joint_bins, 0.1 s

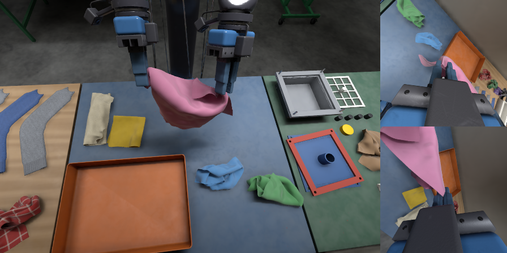R joints -24 -1 136 -10 -96 -72, 483 -84 370, 64 8 -76, 77 -1 64, 6. L joints -21 0 134 -12 -98 49, 489 112 361, 61 0 -79, 44 -82 35, 14. Torso joints 840. Base. Camera 738 10 704, -39 5 -92, 0 100 6

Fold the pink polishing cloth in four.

128 128 128 128 128 128 1 128 128 128 128 128 128 42 128 128 128 128
